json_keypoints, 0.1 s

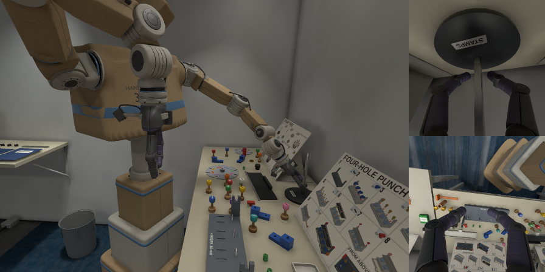R 345 -250 1089, 1 0 -100, -57 82 0, 40, tips 0 -29 146, 0 28 147. L 603 390 832, 66 18 -73, -26 97 0, 30, tips 0 28 145, 0 -19 145. Base. Camera 698 -584 1291, -53 81 -26, 83 55 1
{"right": {"points": [344.3, -249.7, 1209.3, 362.3, -274.4, 1089.4, 328.0, -225.0, 1089.2], "thumb": [0.0, -28.8, 146.5], "index": [0.0, 28.0, 146.6]}, "left": {"points": [523.5, 368.7, 919.8, 596.3, 414.3, 832.3, 609.5, 365.6, 832.4], "thumb": [0.0, 27.6, 145.1], "index": [0.0, -19.4, 144.9]}, "base": [0.0, 0.0, 0.000]}

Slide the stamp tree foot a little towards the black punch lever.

{"right": {"points": [344.5, -250.2, 1209.1, 362.4, -274.9, 1089.2, 327.9, -225.3, 1089.0], "index": [0.0, 28.4, 146.8]}, "left": {"points": [530.2, 369.6, 908.2, 600.6, 423.5, 822.1, 618.8, 367.1, 822.1], "thumb": [0.0, 28.0, 145.6], "index": [0.0, -27.7, 146.7]}, "base": [0.2, 0.0, 0.000]}
